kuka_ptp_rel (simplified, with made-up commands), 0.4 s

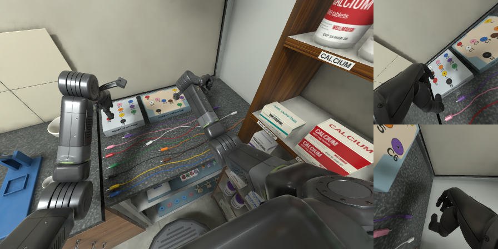R joints 47 6 -10 68 -43 -85 2, 611 -388 104, -20 -71 -67, 94 -34 8, 11, tips 17 28 106, 17 65 108, 6 44 75, -10 40 66, -21 39 59. L joints 50 0 -21 87 5 -99 21, 589 96 145, 0 0 -100, -100 0 0, 27, tips 16 -17 107, 16 -76 108, 6 -43 74, -10 -40 66, -21 -39 60. Torso joints 364. Base. Camera 69 -30 554, 62 -25 -74, -37 -93 0

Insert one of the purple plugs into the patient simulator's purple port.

R: PTP_REL {A1 -0.10, A2 -1.14, A3 1.84, A4 0.57, A5 -1.63, A6 0.57, A7 -1.24}
R: GRIP(11.1)
L: PTP_REL {A1 -0.21, A2 -1.19, A3 1.42, A4 0.34, A5 -1.53, A6 -0.47, A7 -1.36}
L: GRIP(27.4)
SET_torso({t1 -10.1})
